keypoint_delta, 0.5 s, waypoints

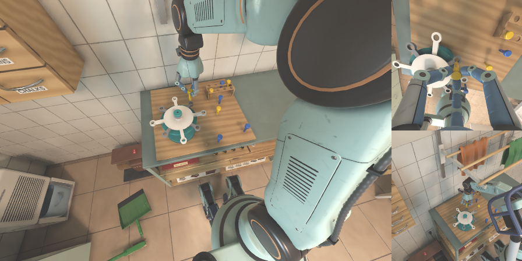R -23 393 421, -3 100 1, 100 3 -2, 18, tips 0 -18 145, 14 8 146, -15 8 146. Base. Camera 596, 0 87 50, 100 0 0

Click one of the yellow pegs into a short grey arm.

R501524499514501499484500500t500516492i479488487m521488487 B500500500
